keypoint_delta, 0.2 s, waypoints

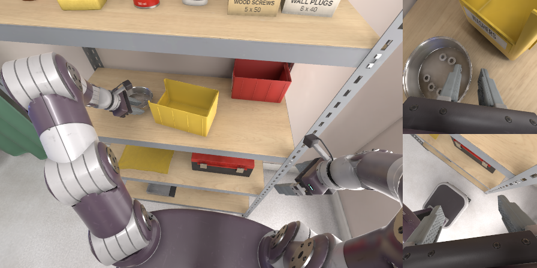R 265 520 219, -25 92 31, 78 0 63, 94. L -262 562 548, 41 76 50, 36 37 -86, 32. Camera 610, 0 81 59, 100 0 0

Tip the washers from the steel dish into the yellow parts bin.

R500500500 L498513502503498500503498500
